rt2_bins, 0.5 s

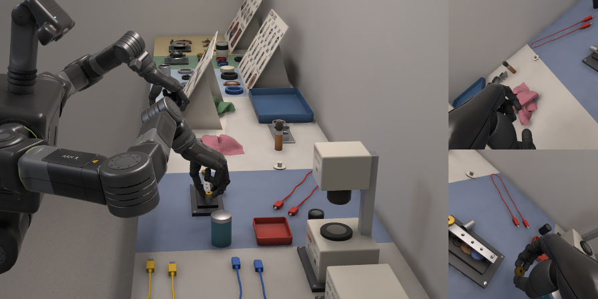R 484 -108 80, 0 0 -100, 100 5 0, 11, tips 14 32 124, 24 57 125, 6 58 125, -10 42 56, -22 42 51. L 399 301 139, 0 0 -100, -100 0 0, 22, tips 17 -21 107, 17 -72 107, 6 -43 75, -10 -40 66, -22 -39 60. Base. Camera 381 -1491 733, 9 93 -37, 99 -10 0

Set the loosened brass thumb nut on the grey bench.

0 128 123 92 128 128 116 255 129 128 128 128 128 128 128 128 128 128 128 128 128 128 128 128 128 128 128 128 128 196 128 128 128 128 128 128 128 128 128 128 128 128 128 128 128 128 128 128
